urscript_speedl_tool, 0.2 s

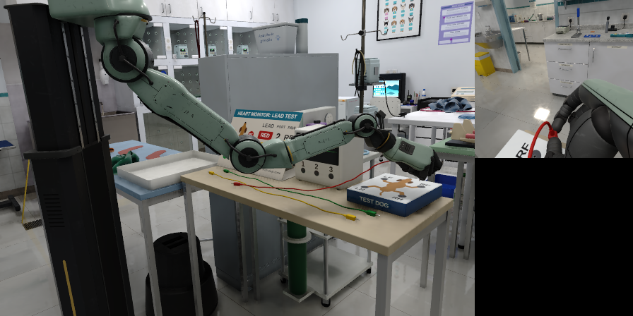R 550 330 1026, 44 77 47, 73 0 -69, 0, tips 21 42 129, 25 68 131, 8 54 75, -14 52 67. Base. Camera 436, -1 24 97, 100 6 0

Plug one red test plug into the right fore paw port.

speedl(in_tool([0.006, -0.002, 0.015, 0.01, 0.03, 0.05]), a=5)
rq_move(254)
set_thumb([0.006, -0.011, 0.007])
set_index([0.000, 0.008, 0.006])
set_middle([0.000, 0.000, 0.000])
set_ring([0.000, 0.000, 0.000])
set_base([0.000, 0.000, 0.00])
